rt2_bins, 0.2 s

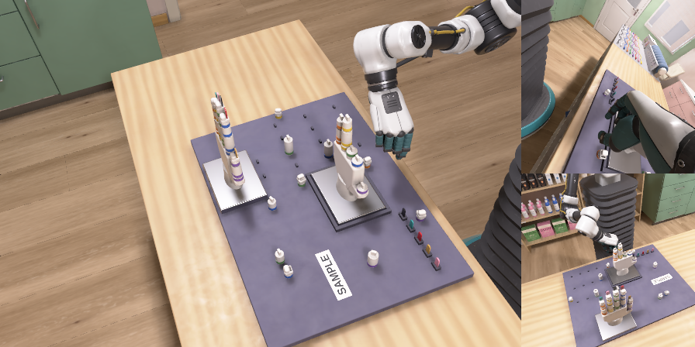R 395 -240 939, 0 2 -100, 26 96 2, 14, tips 15 27 124, 15 68 125, 7 43 74, -10 40 66, -21 39 60. Base. Camera 952 329 1783, -25 -60 -76, -87 48 -9

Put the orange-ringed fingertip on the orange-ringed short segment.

0 144 108 116 127 127 152 218 128 128 128 128 128 128 128 128 128 128 128 128 128 128 128 128 128 128
